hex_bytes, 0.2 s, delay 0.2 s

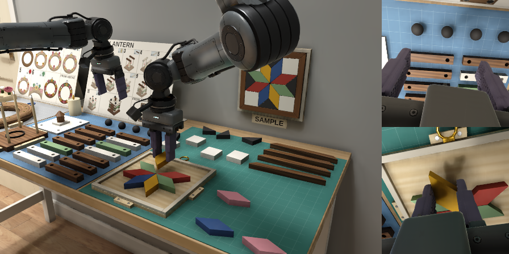R -72 367 778, 0 100 0, 84 0 -54, 32. L -264 280 1076, 10 99 13, 79 0 -62, 94. Base. Camera 1219, 0 35 94, 100 1 0

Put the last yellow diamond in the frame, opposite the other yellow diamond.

7EA7FB85A800800800C40800800800800800800000800800800
